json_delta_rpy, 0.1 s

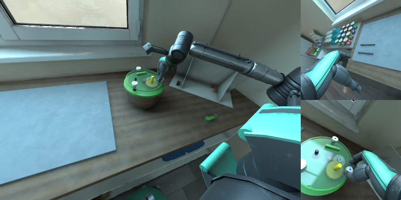R 494 -380 154, 3 -1 -100, 86 -51 3, 14, tips 23 32 124, 23 61 125, 5 62 124, -10 43 56, -22 42 51. L 389 429 212, 0 0 -100, -86 -51 0, 96, tips 15 12 123, 21 -106 124, 4 -106 125, -13 -107 122, -28 -104 102. Base. Head -35 35. Camera 161 -50 448, 54 -47 -70, -56 -82 12

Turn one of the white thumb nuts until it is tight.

{"right": {"rotation": {"roll": 0.0, "pitch": 0.0, "yaw": 1.1}, "grip": 0.00, "thumb": {"thumb_x": -0.8, "thumb_y": -6.9, "thumb_z": 2.6}, "index": {"index_x": 0.4, "index_y": 3.2, "index_z": 1.0}, "middle": {"middle_x": 0.1, "middle_y": 3.3, "middle_z": 1.4}}}
